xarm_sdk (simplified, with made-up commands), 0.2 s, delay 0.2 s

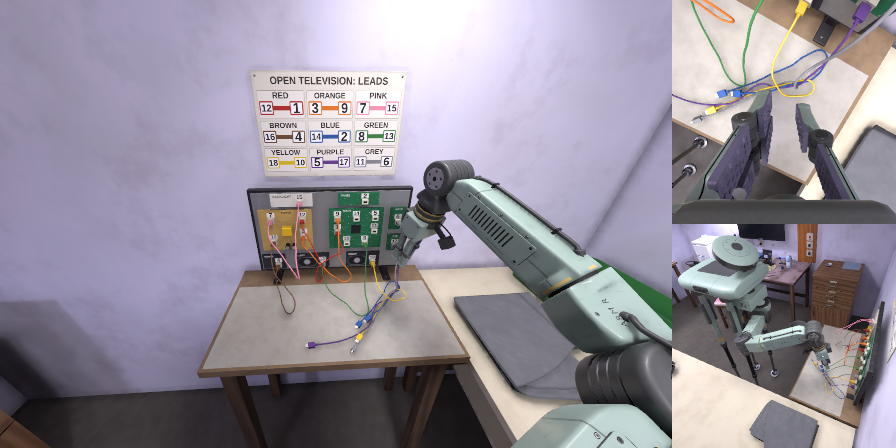R 740 -217 208, 28 13 -95, 46 -89 1, 22. Base. Head -3 27. Camera 247 -5 561, 89 -5 -45, -5 -100 0
arm.set_servo_cartesian([739.7, -217.2, 208.3, 179.3, -17.9, 27.9])
arm.set_gripper_position(157)
base.move(0.0, 0.0, 0.0)
head.move(-3.1, 27.0)

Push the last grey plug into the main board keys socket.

arm.set_servo_cartesian([693.4, -183.3, 169.3, 183.8, -24.8, 63.2])
